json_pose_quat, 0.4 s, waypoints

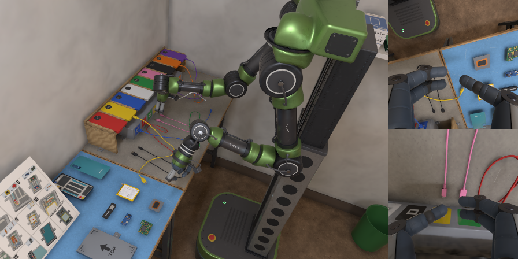R 605 -82 64, 9 -2 -100, -17 98 -4, 17, tips 0 -17 129, 12 17 131, -12 17 131. L 328 332 121, 8 1 -100, 34 94 3, 18, tips 0 18 129, 12 -17 131, -12 -17 131. Base. Camera 82 1015 1063, 21 -70 -68, -93 -36 9
{"right": {"position": [0.605, -0.082, 0.064], "rotation": [0.045, -0.086, 0.995, -0.015], "gripper": 0.017, "thumb": [0.000, -0.017, 0.129], "index": [0.012, 0.017, 0.131], "middle": [-0.012, 0.017, 0.131]}, "left": {"position": [0.328, 0.332, 0.121], "rotation": [0.037, 0.175, 0.984, 0.011], "gripper": 0.018, "thumb": [0.000, 0.018, 0.129], "index": [0.012, -0.017, 0.131], "middle": [-0.012, -0.017, 0.131]}, "base": [0.000, 0.000, 0.000]}

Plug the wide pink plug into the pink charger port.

{"right": {"position": [0.609, -0.058, 0.019], "rotation": [0.035, -0.090, 0.995, -0.014], "gripper": 0.019, "thumb": [0.000, -0.019, 0.130], "index": [0.012, 0.017, 0.130], "middle": [-0.012, 0.018, 0.130]}, "left": {"position": [0.328, 0.332, 0.122], "middle": [-0.012, -0.018, 0.131]}}
